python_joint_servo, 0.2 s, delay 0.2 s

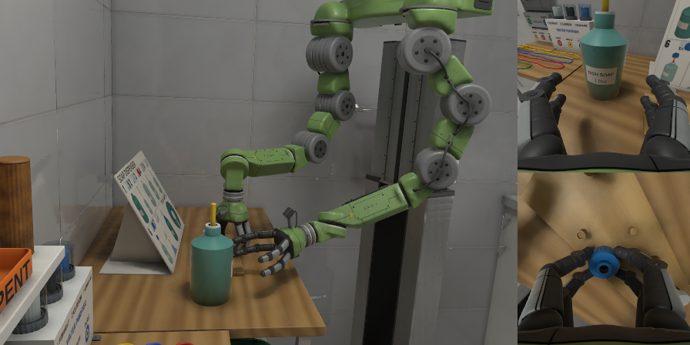R joints -13 -17 42 64 145 110 -146, 435 -115 808, 0 0 -100, 55 -84 0, 27, tips 18 -22 146, 18 22 146, -18 23 146, -18 -22 146. L joints -35 -43 48 56 60 44 20, 478 97 872, 98 2 -21, 2 -100 0, 123, tips 18 70 147, 18 -69 147, -18 -69 147, -18 69 147. Torso joints 804. Base. Camera 991 1092 1308, -46 -87 -20, -89 46 5
right.servo_j([-0.228, -0.289, 0.741, 1.125, 2.527, 1.914, -2.540])
right.gripper.move(0.027)
right.move_thumb(0.018, -0.022, 0.146)
right.move_index(0.018, 0.022, 0.146)
right.move_middle(-0.018, 0.023, 0.146)
right.move_ring(-0.018, -0.022, 0.146)
left.servo_j([-0.614, -0.749, 0.833, 0.985, 1.047, 0.771, 0.354])
left.gripper.move(0.123)
left.move_thumb(0.018, 0.070, 0.147)
left.move_index(0.018, -0.069, 0.147)
left.move_middle(-0.018, -0.069, 0.147)
left.move_ring(-0.018, 0.069, 0.147)
torso.move(0.804)
base.move(0.000, 0.000, 0.000)

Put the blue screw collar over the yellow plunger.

right.servo_j([-0.230, -0.324, 0.815, 1.176, 2.458, 2.044, -2.606])
right.gripper.move(0.011)
right.move_thumb(0.019, -0.005, 0.140)
right.move_index(0.018, -0.002, 0.136)
right.move_middle(-0.018, -0.001, 0.137)
right.move_ring(-0.018, 0.002, 0.137)
left.servo_j([-0.524, -0.640, 0.795, 0.915, 0.990, 0.684, 0.425])
left.gripper.move(0.094)
left.move_thumb(0.018, 0.060, 0.149)
left.move_index(0.018, -0.056, 0.150)
left.move_middle(-0.018, -0.056, 0.150)
left.move_ring(-0.018, 0.056, 0.150)
